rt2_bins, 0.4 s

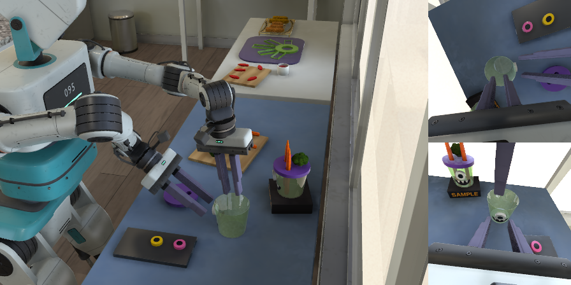R 492 -21 64, 80 -7 -60, -8 -100 0, 44. L 565 -15 123, 14 -1 -99, -98 14 -14, 21. Base. Camera 779 -937 841, -23 82 -52, 97 25 -3

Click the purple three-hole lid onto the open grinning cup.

0 111 134 145 138 146 111 93 128 178 129 140 119 78 191 128 128 128
